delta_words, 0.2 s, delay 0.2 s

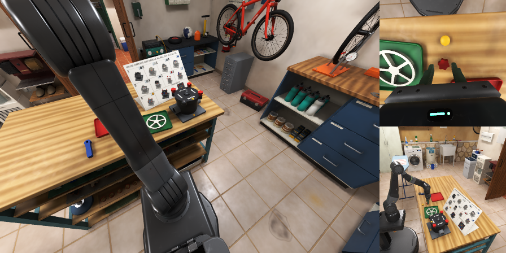R -328 542 472, 0 100 0, -84 0 -54, 44. Base. Camera 586, 0 74 67, 100 0 0

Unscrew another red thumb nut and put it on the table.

R right 41 up 62 away 37 cw 33 B500500500
